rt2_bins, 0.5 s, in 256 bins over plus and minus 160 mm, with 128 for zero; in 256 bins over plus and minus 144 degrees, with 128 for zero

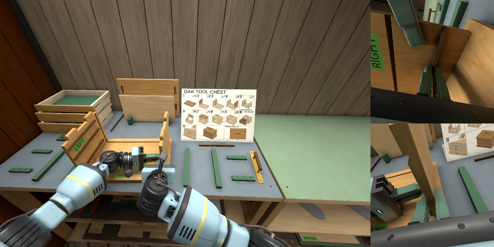R 531 111 104, 91 5 -42, 4 -100 -3, 12. L 586 137 69, 30 -94 -16, 0 17 -98, 5. Base. Head 2 36. Camera 137 4 589, 81 3 -59, 4 -100 0

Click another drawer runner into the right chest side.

0 127 132 128 128 128 128 254 128 122 128 128 128 128 255 128 128 128 128 128
